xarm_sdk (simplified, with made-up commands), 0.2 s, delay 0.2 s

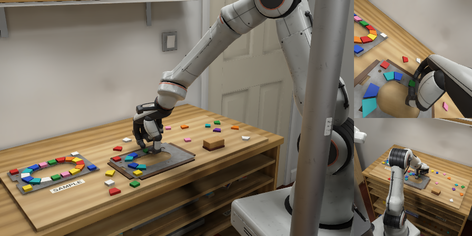R 586 288 19, 0 -1 -100, 97 26 0, 15, tips 24 40 154, 24 92 156, 9 62 105, -14 57 93, -30 56 85. Base. Camera -536 608 550, 88 -34 -33, -36 -93 -1
arm.set_servo_cartesian([586.5, 288.4, 19.0, 179.9, 0.4, 105.0])
arm.set_gripper_position(95)
arm.move_thumb(23.8, 40.4, 154.2)
arm.move_index(24.4, 92.3, 156.5)
arm.move_middle(9.1, 61.6, 105.3)
arm.move_ring(-13.7, 56.9, 93.1)
arm.move_little(-29.9, 55.7, 84.8)
base.move(0.0, 0.0, 0.0)

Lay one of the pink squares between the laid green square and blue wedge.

arm.set_servo_cartesian([605.5, 273.7, 44.2, 179.8, 0.2, 102.2])
arm.set_gripper_position(94)
arm.move_thumb(23.9, 41.0, 154.2)
arm.move_index(24.4, 92.1, 156.4)
arm.move_middle(9.1, 61.7, 105.5)
arm.move_ring(-13.8, 57.0, 93.3)
arm.move_little(-29.5, 55.7, 84.8)
base.move(-0.2, 0.0, 0.0)
